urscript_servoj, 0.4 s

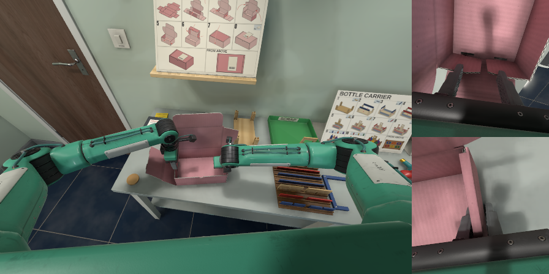R joints 59 35 -96 108 37 -73 84, 517 -121 742, 34 0 -94, 0 -100 0, 18. L joints 61 33 -83 104 63 -87 -22, 520 108 810, 2 0 -100, -100 3 -2, 57. Torso joints 653. Base. Head -4 50. Camera 127 -6 1440, 64 -4 -77, -7 -100 0
servoj([1.0262, 0.6185, -1.6778, 1.8913, 0.6439, -1.2809, 1.4635]) # right
rq_move(214) # right
servoj([1.0610, 0.5713, -1.4440, 1.8118, 1.1046, -1.5148, -0.3764]) # left
rq_move(124) # left
set_torso([0.653])
set_base([0.000, 0.000, 0.0000])
set_head([-0.0686, 0.8727])

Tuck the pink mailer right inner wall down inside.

servoj([1.0192, 0.6045, -1.6898, 1.8676, 0.6353, -1.2910, 1.4609]) # right
rq_move(200) # right
servoj([1.0540, 0.5682, -1.4480, 1.7965, 1.1066, -1.5069, -0.3854]) # left
rq_move(122) # left
set_torso([0.651])
set_base([0.000, 0.000, -0.0001])
